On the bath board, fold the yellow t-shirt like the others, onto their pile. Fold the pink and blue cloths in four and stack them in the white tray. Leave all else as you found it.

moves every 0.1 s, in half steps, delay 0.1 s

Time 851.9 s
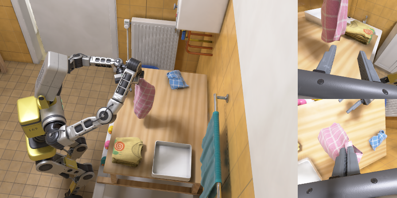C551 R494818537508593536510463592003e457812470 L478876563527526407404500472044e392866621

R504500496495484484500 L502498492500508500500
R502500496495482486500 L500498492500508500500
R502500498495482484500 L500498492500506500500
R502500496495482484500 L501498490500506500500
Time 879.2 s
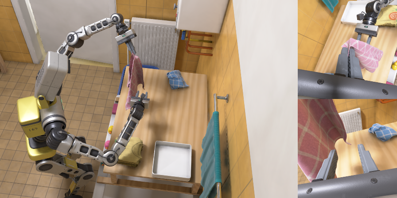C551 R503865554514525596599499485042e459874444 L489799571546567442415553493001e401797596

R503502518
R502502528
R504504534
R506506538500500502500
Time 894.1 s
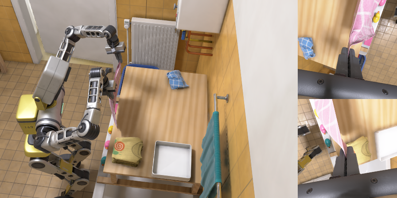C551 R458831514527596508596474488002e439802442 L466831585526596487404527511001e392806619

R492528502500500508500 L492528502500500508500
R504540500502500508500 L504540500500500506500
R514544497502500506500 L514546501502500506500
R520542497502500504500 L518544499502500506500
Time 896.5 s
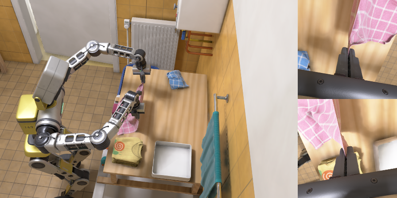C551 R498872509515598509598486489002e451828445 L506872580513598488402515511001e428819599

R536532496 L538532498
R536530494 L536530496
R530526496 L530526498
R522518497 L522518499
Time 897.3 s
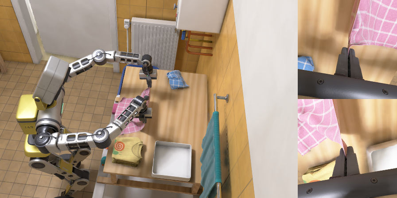C551 R507880508515598509598486489002e452833449 L515880579514598488402515511001e436826591

hold
R508504498500500496500 L508506500500500496500
R518510499500500492500 L518512499500500492500
R528520498499500486500 L528520498499500488500
R534526496499500482500 L536526496497500482500
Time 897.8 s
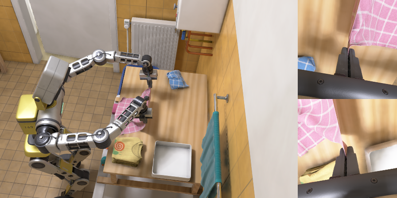C551 R510882508519598509598482489002e452834449 L518882579517598488402519511001e436828590

R536528494499500480500 L538528496497500480500
R536528494497500480500 L536528498499500480500e502510502
R536530496497502480500 L536528498499500480500
R536528496499502478500 L536530496499500480500
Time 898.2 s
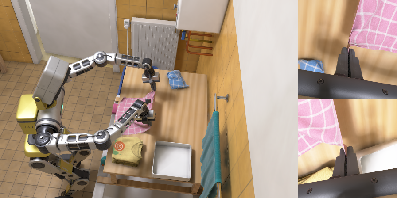C551 R517888507533594507594468489002e452836449 L526888578531594486406533511001e437831591

R534530496499500478500 L536532498497500480500
R534530496499500480500 L534530498497500480500
R534530496497500482500 L532530498499500480500
R532530496497500482500 L532532498499500480500
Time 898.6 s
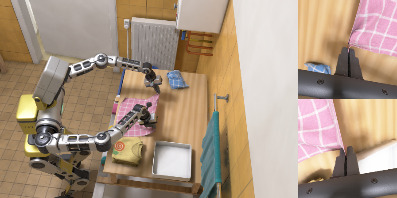C551 R525894506547588506588454489002e453840449 L533894577544588484412546510001e437836591

R530532496499500480500 L532532498499500480500
R532532496499500480500 L532532498499500482500
R532534496499500482500 L532532498499500482500
R530534498499500484500 L532532498499498484500
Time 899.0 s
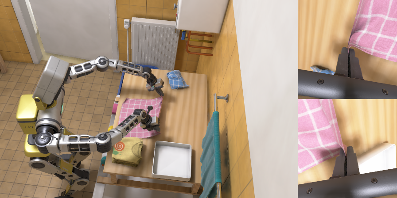C551 R532902505560580504580441490002e453845450 L541902576557580483420559510001e439843589

R530532496499500486500 L530532498499498486500
R528532496499500488500 L528532498499500488500
R522528497498500492500 L524526497499500490500
R516520497500500494500 L516520499
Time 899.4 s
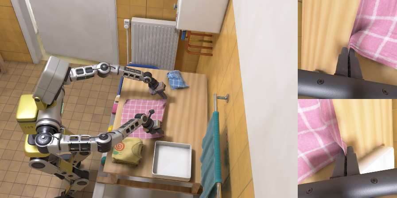C551 R538909505566575503575434491002e452850453 L546909576564575482425566508001e441852583

R508508498500500496500 L508510500
R502502498 L504504500500500498500
hold
L500500502
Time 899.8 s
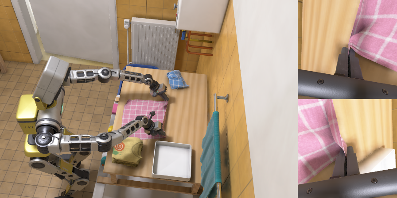C551 R539910505567574503574433491002e452851454 L547910575565574482426567508001e441854579

hold
hold
hold
R500500500500500500524 L500500500500500500524
hold
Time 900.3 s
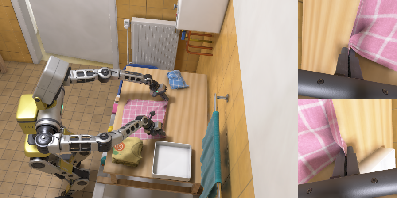C551 R539910504567574503574433491007e452851454 L547910575565574482426567508004e441854580

R500500500
hold
hold
hold
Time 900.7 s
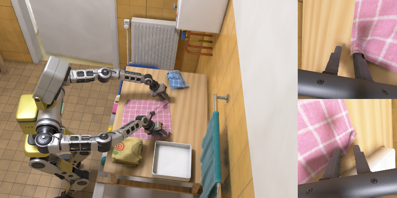C551 R539910504567574503574433491026e452851454 L547910576565574482426567508025e441854580

L500500500
hold
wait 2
R500488500500500502500 L500486500500500502500
R498472500500500504500 L498472500502500506500
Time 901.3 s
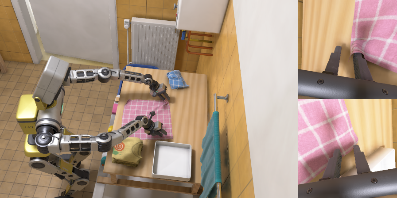C551 R539910504567574503574433491026e452850454 L547910576565574482426567508025e441854580

R496456500500500508500 L494456500502500508500
R492450502499500510500 L490448499501500510500
R488450501501502514500 L486450503503498514500
R482458499501502520500 L482456505503500520500
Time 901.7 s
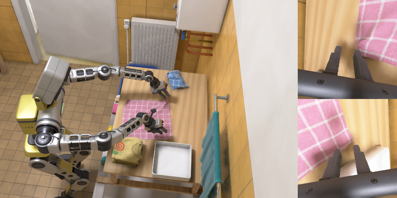C551 R538900505562578503578438491026e452845453 L546900576560578483422562509025e442847581

R474462496501500524500 L475462511503500524500
R464464496500500526500 L465464514505500524500
R454464491500500526500 L457464523505498524500
R447468489500500526500 L450468529505498524500
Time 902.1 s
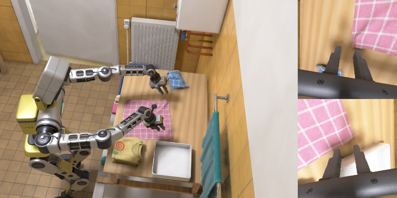C551 R532892504548588504588453490026e452839452 L540892578546588486412547511025e443842575

R439474484501502524500 L444474535504498526500
R435478486501502524500 L440478538505500524500
R443484487499502520500 L446484531503500520500
R457490489499500516500 L458492526503500514500
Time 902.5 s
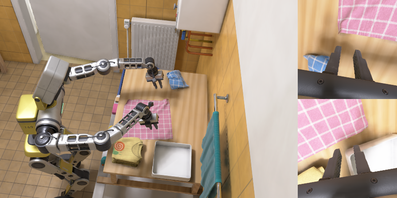C551 R519886501532595504594469489026e452835445 L528886586530595489406531511025e440835585

R476498495 L477498513502500508500
hold
hold
R500500500
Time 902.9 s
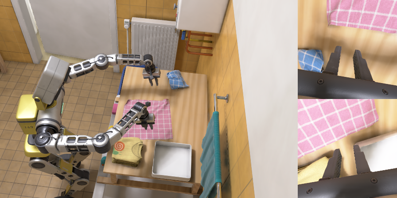C551 R514886500527596504596474489026e452835444 L524886589525596491404526511025e438833588

R500502502500500502520 L500500498500500500520
R498508504502498504500 L493506490502498504500
R496516506504496506500 L485516481502498506500
R494526506505496510500 L476526472503496510500
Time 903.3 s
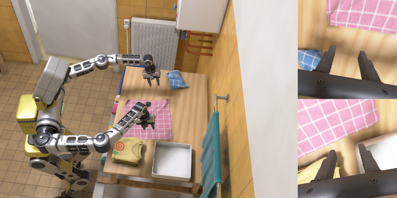C551 R514887501525597505597476490046e452836444 L523887587523597491403524510045e438833589

R492536508505494514500 L470534466505496514500
R489542509505492516500 L470540464505496516500
R492542508505492516500 L474544468505496516500
R494544506507492516500 L480546473505496516500
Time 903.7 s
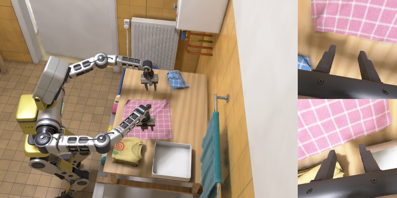C551 R512894502514599510599486494046e453841447 L517894580513599495401514508045e438833589

R494546504507492516500 L483546477505496516500
R496548502505492514500 L489548483503494514500
R496548504505492512500 L493548490503496512500
R500548502504496508500 L496550494502498508500
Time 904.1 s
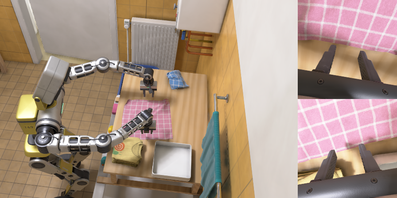C551 R511904503502599515600498500046e452848452 L514904576503600499400503505045e442840581

R500548500 L498552496
R500542500 L500544498
R500532500 L500532500
R500516500 L500516500
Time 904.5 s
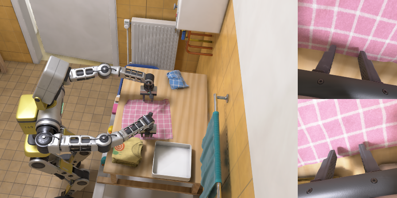C551 R511914503499599516600501501046e452852454 L513914575500600499400500504045e442846578

L500506500
hold
hold
R500500500
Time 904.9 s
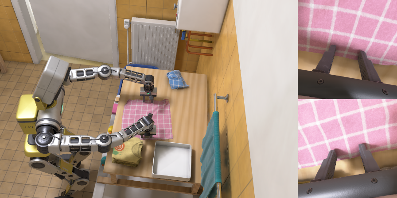C551 R511915503499599516600500501046e452853454 L513916575500600499400500504045e443847578

R500504500 L500502500
R500506500 L500504500
R500508500
R500508500 L500504500
R500510500 L500504500
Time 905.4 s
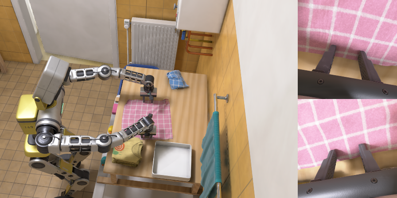C551 R511916503500599516600500501046e452853454 L513916575500600499400500504045e443847578

R500512500
L502504500
R500510500 L502506500
L502506500
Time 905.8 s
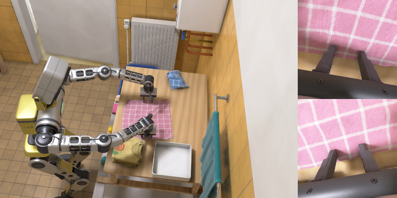C551 R511916503500599516600500500046e452853455 L513917575500600499400500504046e443848577

L500508500
hold
hold
R500510500500500500490 L502508500500500500490
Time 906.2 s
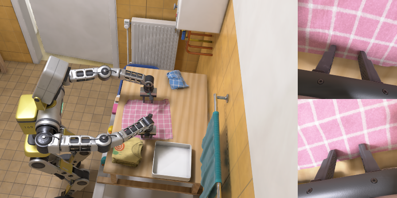C551 R511916503500599516600500500046e452853455 L513917575500600499400500504045e443848577

R500508500500500500490 L502508500500500500490
R500510498500500502490 L500508500500500500490
R500510498500500502490 L500508500500500500490
R500510500500500500490 L500508500500500500490
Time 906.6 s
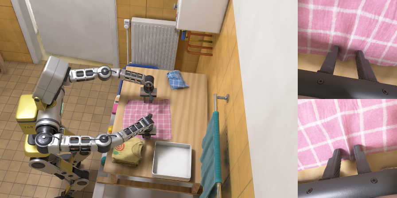C551 R511916503500599516600500500026e452853455 L513917575500600500400500504026e443848578

R500510500500500500490 L502510500500500500490
R500510500498500500491 L502510500500500500490
R500510498498500502492 L500508500500500500492
R500510498500500502495 L500508500500500500492
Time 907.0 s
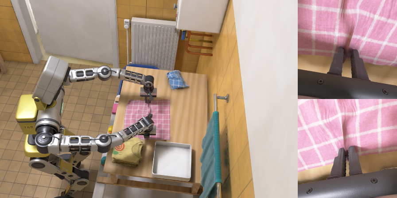C551 R511916503500599516600500500007e452853455 L513917575501600500400501504008e443848578

hold
L500510500
hold
hold
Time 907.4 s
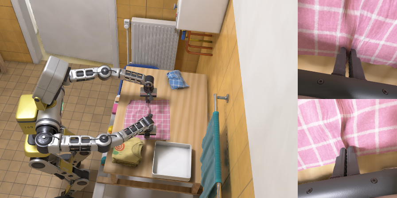C551 R511916503500599516600500500002e452853455 L513917575501600500400501504007e443848578

hold
R498512500
hold
hold
R498510498
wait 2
L500508500
R498512500
hold
L500510500500500502495
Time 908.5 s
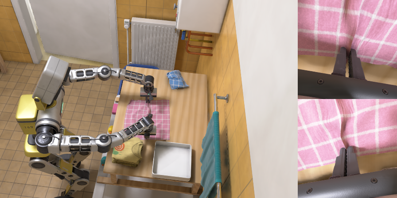C551 R511916503500599516600500500002e452853454 L514917575501600500400501504007e443848578

hold
hold
hold
hold
R498510500
hold
hold
R498512500
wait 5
R498510500
hold
hold
R498502498 L498502502
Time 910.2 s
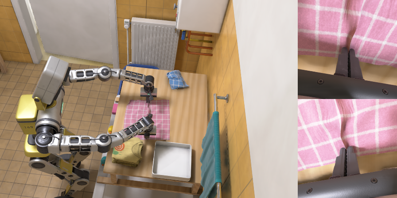C551 R511916503500599516600500500002e452853455 L514917575500600500400500504002e443848576

R498490498498500502500 L498490502500502500500
R498474498498502502500 L498472502
R496458502498502500500 L498456502500502500500
R494454500498502500500 L496454502
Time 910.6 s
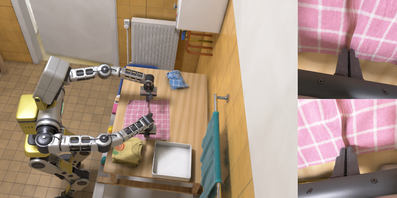C551 R510911503500599515600501500002e452851453 L513911575500600500400500505002e442844580

R492456500498502500500 L496456502
R490458499498504500500 L496458504498502500500
R490460501498504500500 L494458504
R488460503498504500500 L492460504498502500500
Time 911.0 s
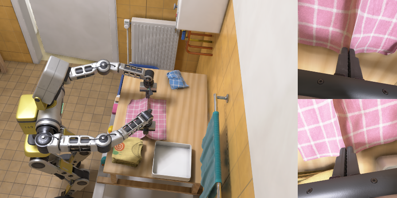C551 R508902503500599513600500497002e453846450 L512902576500600499400500506002e441838583

R484460503496504500500 L490460503498502500500
R482460503496504500500 L488460503498502500500
R478462505496504500500 L486460503498504498500
R476462505496504500500 L484462505
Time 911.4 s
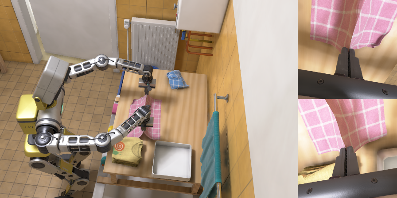C551 R505894504501599510600500494002e453841448 L510894577501600498400501509002e438832588

R474462504496504500500 L482462507496502500500
R472462506496504498500 L480464505496502500500
R470464506496504498500 L478464507
R470466506496502500500 L476466507498502498500
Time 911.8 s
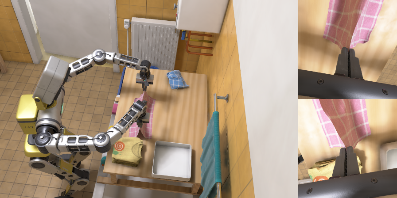C551 R499885506503600507600498491002e452836445 L505886578501600496400502510002e434827594

R468470506496504500500 L476468505496504498500
R467472508496504500500 L476472505
R468474506 L474474506
R468474506 L470476506
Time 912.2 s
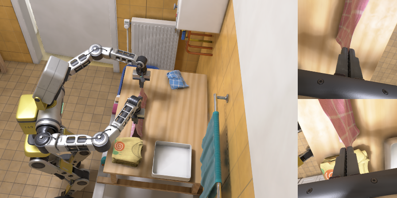C551 R492879507503600505599498489002e452832444 L500879579502600494401503511002e429823600

R466476506 L468476506500500502500e475478521
R462476506500500502500 L463476508
R462476506 L461476508500500502500
R459478508500500502500 L457478507
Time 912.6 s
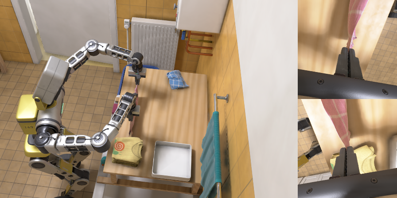C551 R483873509502600505599498489002e451829442 L491873581502600495401502511002e423819606

R457480509500500504500 L455480507500500504500
R455484507 L455482509
R455486507 L455486507
R458490505500500502500 L453490507500500502500
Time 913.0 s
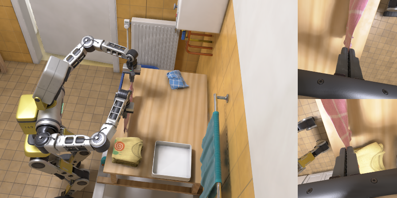C551 R474870510501600505599500489002e450827440 L483870583500600495401501511002e415817612

R458494505500500504500 L455496507500500504500
R456500505500502508500 L456500505500500506500
R454502505502502508500 L456502505502500508500
R454504505502500508500 L454502505501500510500e477496513
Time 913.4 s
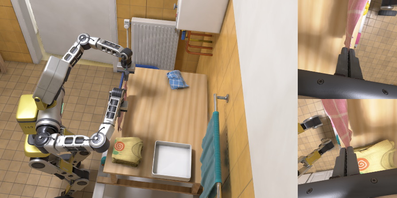C551 R465870511497600505599504489002e450827439 L473870584496600495401497511002e409817617

R456504505502498508500 L456504505501500510500
R462506506500500508500 L462506506500500508500
R472506504500500506500 L472506502500502506500
R486504501 L486502501
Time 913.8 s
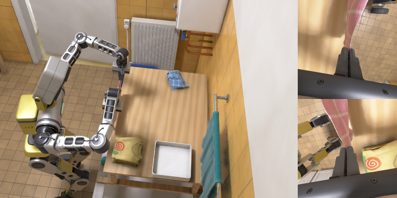C551 R456871513491599505599509489002e450828439 L465871585490599495401491512002e405818620

R496500500
L500500500
hold
hold
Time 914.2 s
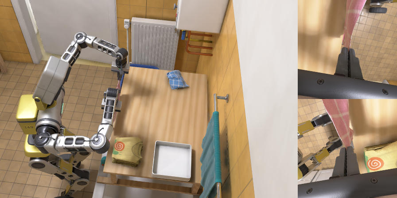C551 R456871513491599506599509489002e450828439 L464871586490599495401491512002e405818620

hold
hold
hold
hold
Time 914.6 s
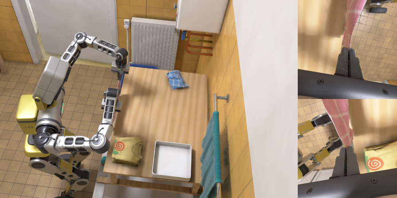C551 R456871513491599506599509489002e450828439 L464871586490599495401491512002e405818620

hold
hold
hold
hold
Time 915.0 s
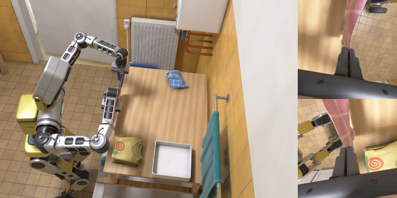C551 R456871513491599506599509489002e450828439 L464871586490599495401491512002e405818620

hold
hold
hold
hold
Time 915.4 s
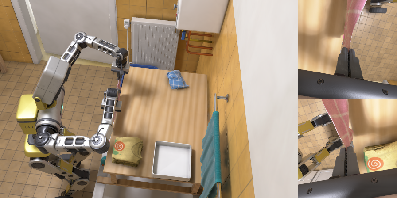C551 R456871513491599506599509489002e450828439 L464871586490599495401491512002e405818620

R502508498 L504508502502498500500
R506516496498500502500 L508516502504498500500
R514526495496502504500 L514526501506500502500
R518532495496502504500 L520532501506500502500
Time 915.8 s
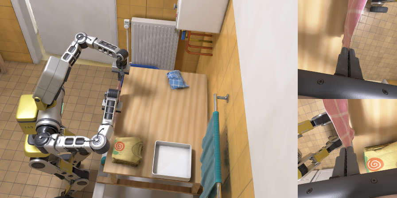C551 R458874512490599504599510489002e451830439 L466874586490599498401490511002e407818619

R520536497498500504500 L522536499504500502500
R522534497 L522534497
R526530498 L526530498
R530528496 L528526498500500500500
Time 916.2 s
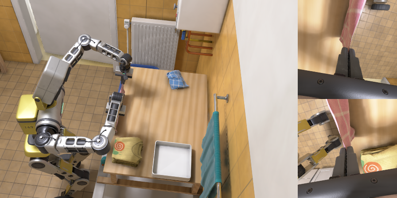C551 R463881511488599503599512489002e451834440 L471881585488599500401488511002e412820616

R532526496 L532526498
R532526498 L534526496
R532524498 L532526496
R532524496 L530526496
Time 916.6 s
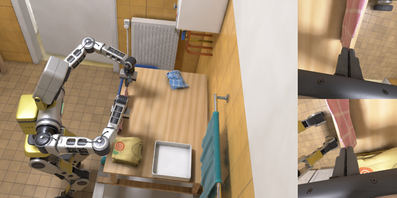C551 R470886511488599503599512489002e452837441 L478887585488599500401488511002e418822612

R530526496 L530526498e527506478
R530528496 L532526498
R530528498 L532526496
R530526498 L530526496
